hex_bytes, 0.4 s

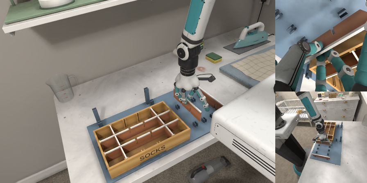R 148 592 670, -1 100 0, -90 0 -43, 1, tips 0 -8 147, 99 -32 139, 5 7 149, -6 7 147, -100 -33 140. Camera 712, -8 61 79, 99 13 0

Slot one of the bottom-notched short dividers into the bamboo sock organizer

823B4661280983F7ECE668008008007B381D82B8008008007FF80080D80F803803
